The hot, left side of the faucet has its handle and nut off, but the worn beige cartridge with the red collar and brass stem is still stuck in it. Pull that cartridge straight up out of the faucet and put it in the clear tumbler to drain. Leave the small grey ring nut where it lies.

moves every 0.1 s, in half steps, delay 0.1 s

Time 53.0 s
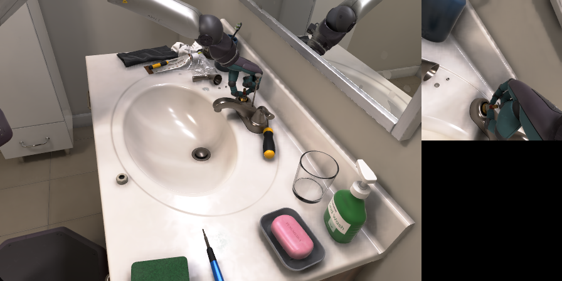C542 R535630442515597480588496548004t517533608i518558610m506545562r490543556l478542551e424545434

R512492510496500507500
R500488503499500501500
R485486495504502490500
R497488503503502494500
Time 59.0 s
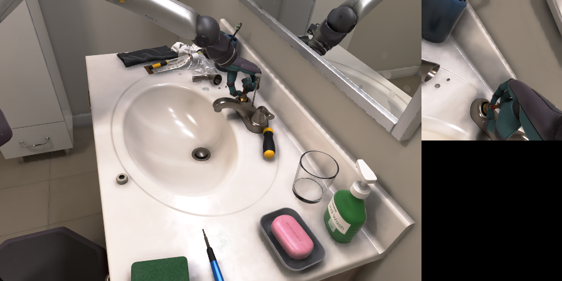C542 R535630442517597480588494547003t518532607i519557607m507544568r490541561l478540556e423544434

R503494497t500511494i502489494m500500499r500500499
R513494502498500507500
R520498506496500510500t501512493i503488493l500500499
R503492497501500499500t501513492i503488492e500504503
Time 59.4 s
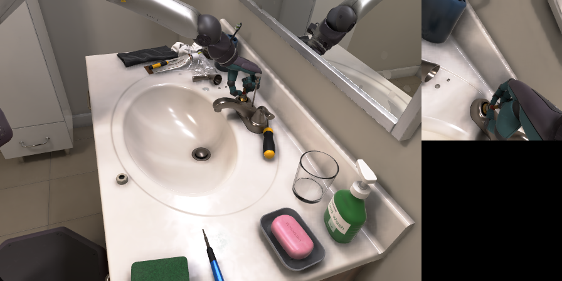C542 R535630442514597480588497547003t518532608i519556608m507544567r490542560l479541555e423544434

R483488488509500483500t501515491i503488492m500500499e486448486
R494494494504500490500
R513498505496500507500t501516490i503487491r500500499
R504496499496500504500t502516491i504483489l500500499
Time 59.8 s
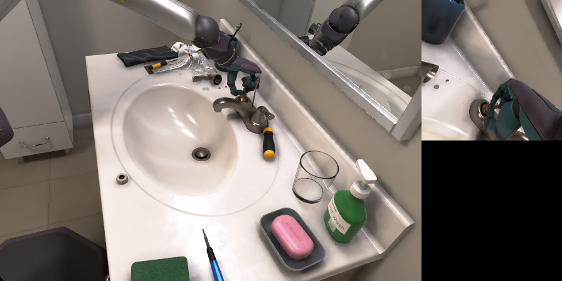C542 R535629442518597482588493547001t518534607i519556608m507544567r490541560l479540554e423542433

R485490490504500490500t502518490m500500499
R494494494503500494500i504483488
R513500505496500510500t502519489i504482487r499501499
R501498499497500506500t502519488i505481485
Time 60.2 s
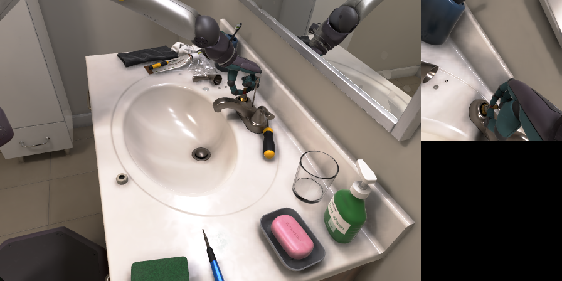C542 R535629442518597482588493548001t518534607i519555609m507544566r490541559l478540553e423541433

R485492490504500490500
R494496494503500494500t502521487m500501499r500500499l500501499
R511502503494500508500t502521486i505481483
R501498499494502506500
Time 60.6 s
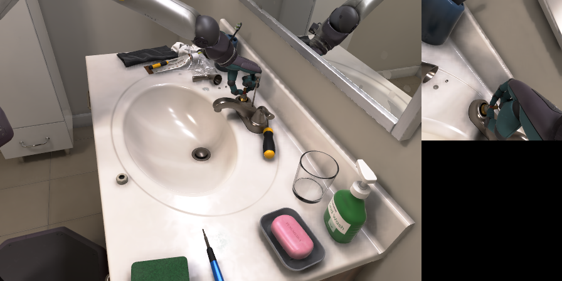C542 R535629442518597482587493548001t518534608i519555609m507545565r490542558l478541553e423541432

R485494490503502492500t502522485i505480483
R493496496503500494500
R513502505496500510500t502523485i505479482m500500499r500501499
R501498499497500506500t503523484i506478481l501500499
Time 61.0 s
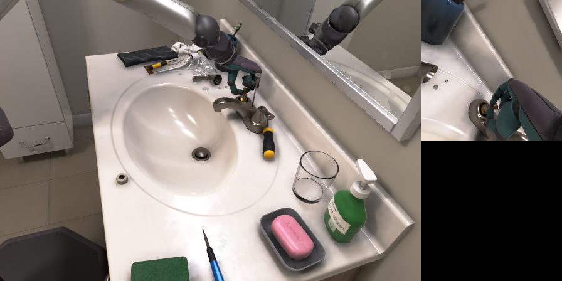C542 R535629442517597481588494548001t518534608i519555609m507545564r490542557l478541552e424542433

R485492490504500490500e490472493
R493496496503500494500t503525483i506478480e493488501
R513502505494500508500
R501498499494500506500i506477478m500500499r500500499
